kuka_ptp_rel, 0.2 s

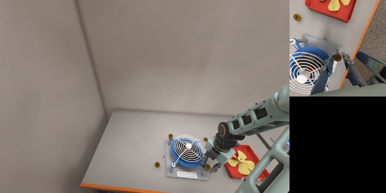R joints 50 27 26 134 -29 25 -125, 333 -156 919, -1 0 -100, -82 -57 1, 35. Torso joints 423. Base. Camera 7 144 1575, 81 9 -59, 11 -99 0

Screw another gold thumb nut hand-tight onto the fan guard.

PTP_REL {A1 4.49, A2 1.15, A3 4.94, A4 -0.14, A5 -4.12, A6 1.43, A7 -22.14}
